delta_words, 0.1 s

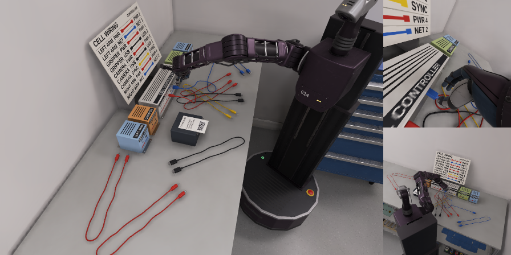R -67 744 1007, -18 98 7, 28 -2 96, 21, tips 12 22 105, 20 56 106, 5 56 106, -9 34 55, -18 33 50. Base. Camera 831, 0 73 68, 100 0 0

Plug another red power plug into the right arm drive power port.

R right 15 up 1 away 9 cw 9 open 5t500497500i500502500m500503500r500500500l500500500 B500500500
